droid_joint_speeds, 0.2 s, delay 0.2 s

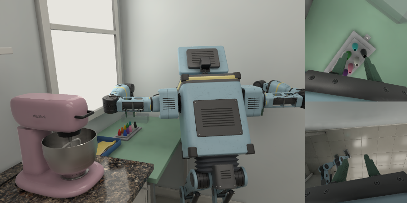R joints 118 109 -76 142 100 -97 48, 262 -434 116, 0 0 -100, -25 -97 1, 42. L joints 106 94 -67 117 95 -97 26, 371 489 114, 0 -1 -100, 3 -100 1, 45. Torso joints 360. Base. Camera -1231 402 609, 97 -5 -24, -6 -100 -3

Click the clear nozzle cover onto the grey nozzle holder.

[0.00, 0.00, 0.00, 0.00, 0.00, 0.00, 0.00, 0.62, 0.36, -0.65, -0.29, -0.68, -0.20, -0.09, -0.41, 0.59, 0.000, 0.000, 0.000, 0.00]
